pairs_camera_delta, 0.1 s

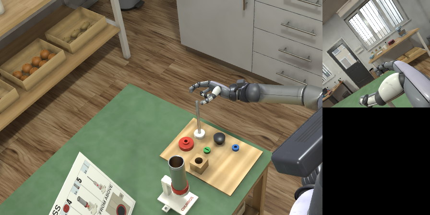R 131 -43 1617, -87 44 -21, -46 -62 64, 63, tips 13 2 104, 20 77 105, 6 77 106, -8 34 56. Base. Camera 1401, -12 -67 -73

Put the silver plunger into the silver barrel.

position x=+1 y=+4 z=+4 grip=-16 thumb thumb_x=+0 thumb_y=+12 thumb_z=+0 index index_x=+0 index_y=-11 index_z=+0 middle middle_x=+0 middle_y=-12 middle_z=+0 ring ring_x=+0 ring_y=+0 ring_z=+0 | base forward=+0 left=+0 turn_left=+0.0
